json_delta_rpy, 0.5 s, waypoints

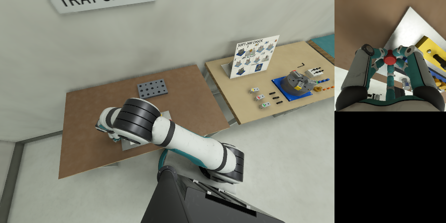R 71 583 48, 0 0 -100, 21 -98 0, 30, tips 0 -24 145, 22 -7 146, 13 17 146, -12 18 146, -22 -6 145. Base. Head 18 66. Camera -3 209 875, 39 12 -91, 30 -95 0

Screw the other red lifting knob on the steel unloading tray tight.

{"arm": {"position": {"x": 0.1, "y": 0.0, "z": 0.0}, "rotation": {"roll": -0.1, "pitch": 0.0, "yaw": 47.3}, "grip": 0.20, "thumb": {"thumb_x": 0.0, "thumb_y": -1.2, "thumb_z": -0.7}, "index": {"index_x": -0.1, "index_y": 0.6, "index_z": -0.8}, "middle": {"middle_x": -0.1, "middle_y": 1.3, "middle_z": -1.0}, "ring": {"ring_x": -1.8, "ring_y": 1.0, "ring_z": -0.8}, "little": {"little_x": -1.1, "little_y": -1.1, "little_z": -0.2}}, "base": {"forward": 0.1, "left": 0.0, "turn_left": 0.0}}
